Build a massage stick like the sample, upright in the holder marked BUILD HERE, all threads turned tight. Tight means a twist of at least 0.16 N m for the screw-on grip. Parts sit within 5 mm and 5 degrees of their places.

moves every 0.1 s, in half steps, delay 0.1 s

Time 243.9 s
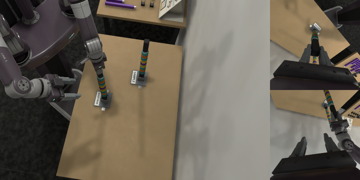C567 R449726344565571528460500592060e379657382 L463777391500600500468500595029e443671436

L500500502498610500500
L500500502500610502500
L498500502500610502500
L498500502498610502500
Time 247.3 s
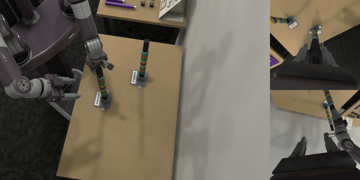C567 R449726344565571528460500592060e379657382 L463777392500600501430500429050e444671436

L500498502500392500500
L500498502500390500500
L500498502500390500500
L498498502500390498500
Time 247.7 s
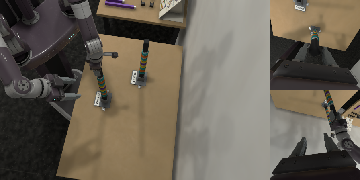C567 R449726344565571528460500592060e379657382 L463777391499600500501500400050e444671436

L498498504500390498500
L498498504500390500500
L500498502500390500500
L500498502500390500500
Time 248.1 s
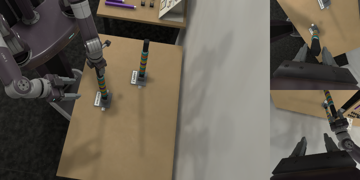C567 R449726344565571528460500592060e379657382 L463777392500600500575500434050e443671437

L500498502500392500500
L500498502500392500500
L500498502500390498500
L498498504500398498500
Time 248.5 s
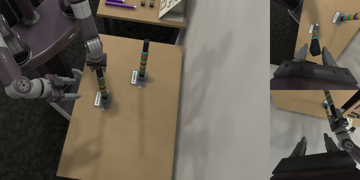C567 R449726344565571528460500592060e379657382 L463777391500600500599500510050e444671437

L498498504500436500500
hold
hold
L500500502500500500468
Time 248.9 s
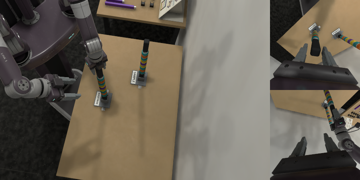C567 R449726344565571528460500592060e379657382 L463777392500600500583500556050e443671437

hold
hold
hold
L498498502498504500500
